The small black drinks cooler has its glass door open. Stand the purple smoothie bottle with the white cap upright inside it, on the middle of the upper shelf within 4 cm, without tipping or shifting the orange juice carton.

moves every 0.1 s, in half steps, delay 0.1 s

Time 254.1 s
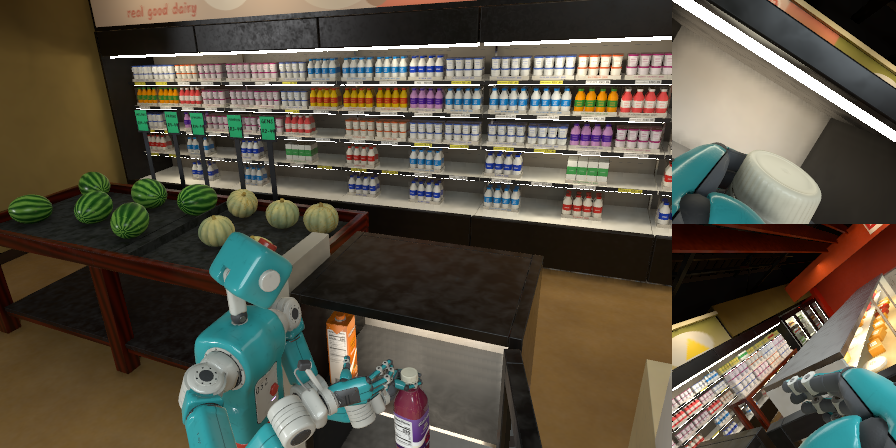C522 R506641432537492592592491462064t510492581i514569582m503570583r492570580l481569568e441685412 L538703496600500498498511401005t509480579i513461580m503470579r492463578l481451571e470724515

R496518502e510524500 L496516502499500502500e503530487
R496510505 L496506502e500514490
L498500503i499514495m500506497e501500493
hold
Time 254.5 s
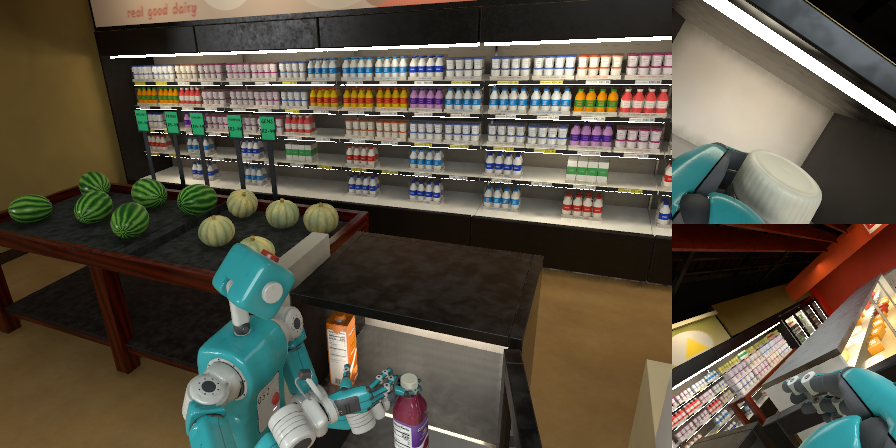C522 R506644432537492592592491462064t510492581i514569582m503570583r492570580l481569568e442690411 L538707496600500498498511401005t509480579i514460580m503470579r492463578l482450571e469731513

R498500503
hold
hold
L498486506500498500500
L499476514500492500500e520494500
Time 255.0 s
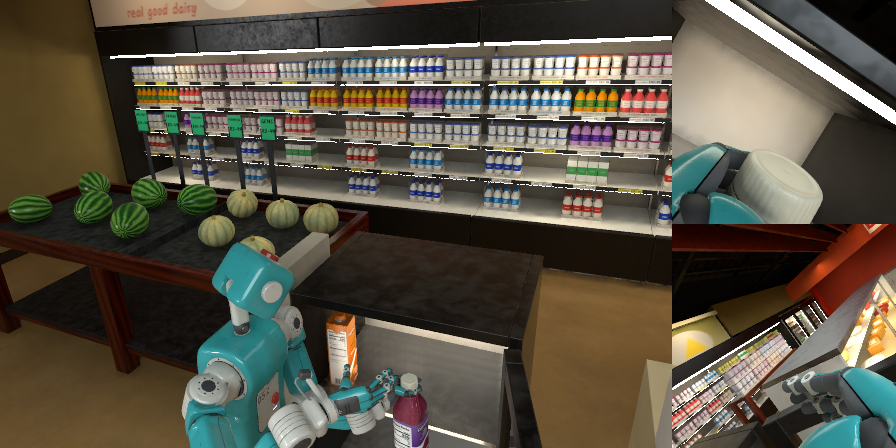C522 R506644432537492592592491462064t510492581i514569582m503570583r492570580l481569568e442690411 L538707497600500498498511401006t509481579i515460581m503470580r492463578l482450571e469731513

L510472533499484502500e540490511
L523472556499476502500t507465478i498514495e556486523
L530478579500470500500e559484541
L529488596502468501500e547488544
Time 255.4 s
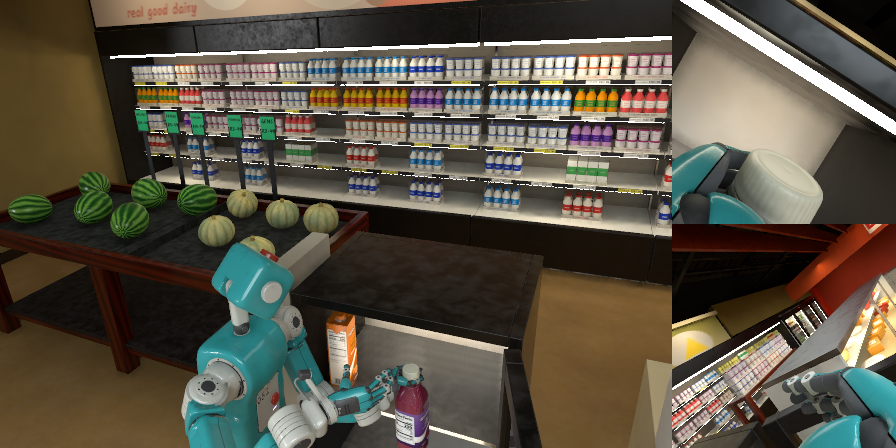C522 R506644432537492592592491462064t510492581i514569582m503570583r492570580l481569568e442690411 L540702503600500508508511401006t509481579i516460581m503470580r492463578l482450571e476729516

L526494604502468501500e531490542
L522496606500468500500
L517496605500468500500
L516498604499468502500
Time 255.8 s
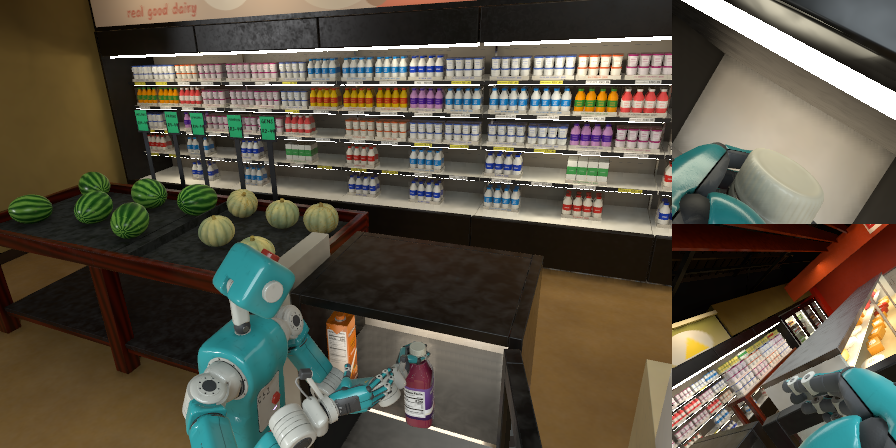C522 R506644433537492592592491462064t510492581i514569582m503570583r492570580l481569568e442690411 L546701524595500531531511406006t510481580i517460581m503470579r492463578l483450571e483727525

L515498605499468502500t507464477m500506496
L515498605499468502500
L515498605500468500500
L513498601502470501500
